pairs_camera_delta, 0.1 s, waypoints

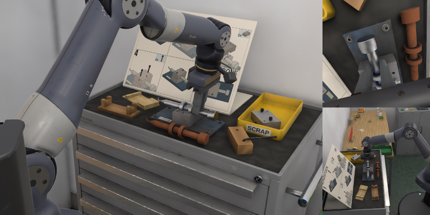R 105 2 1123, -13 85 51, -56 36 -75, 16. Base. Camera 526, 2 -91 -42

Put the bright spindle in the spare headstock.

position x=+0 y=+0 z=-1 rotation rx=-0.2 ry=-0.1 rz=+0.1 grip=-16 | base forward=+0 left=+0 turn_left=+0.0
